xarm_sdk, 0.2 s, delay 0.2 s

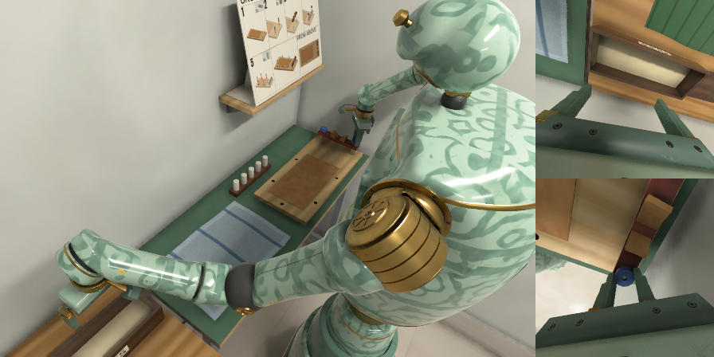R 266 -620 89, -1 -1 -100, 50 -86 0, 31. L 529 418 180, 26 -1 -97, 0 100 -1, 110. Base. Camera 67 578 882, 33 -67 -67, -87 -49 6
right.set_servo_cartesian([266.4, -620.5, 89.5, 180.0, 0.9, 30.2])
right.set_gripper_position(237)
left.set_servo_cartesian([529.3, 418.2, 180.0, -179.6, 14.9, -180.0])
left.set_gripper_position(850)
base.move(0.0, 0.0, 0.0)

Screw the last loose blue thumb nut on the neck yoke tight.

right.set_servo_cartesian([269.3, -619.5, 89.0, 179.9, 0.2, 53.7])
right.set_gripper_position(314)
left.set_servo_cartesian([529.9, 418.5, 179.5, -179.6, 14.8, -180.0])
base.move(0.1, 0.0, 0.1)
